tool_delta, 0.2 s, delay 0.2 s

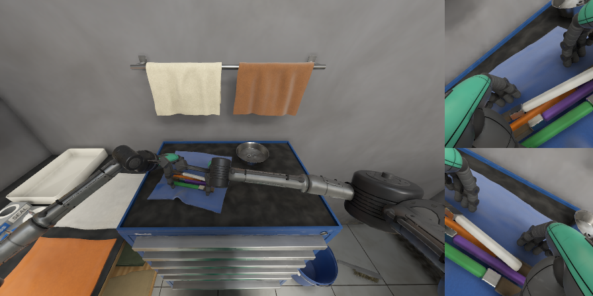R -48 452 372, -19 98 8, 10 -6 99, 79, tips 15 0 124, 21 94 125, 4 94 125, -12 95 122, -28 95 107. L -172 450 401, 21 98 0, -32 7 -95, 80, tips 15 1 125, 21 -94 126, 4 -94 125, -12 -95 122, -28 -96 107. Base. Head 0 36. Camera 579, 0 61 79, 100 0 0

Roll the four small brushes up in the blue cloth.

R500498501500500500482t500512500i500489500m500489500r500490500l500490502 L500501500500500500485t500490500i500510500m500511500r500510500l500508503 B500500500 E499500
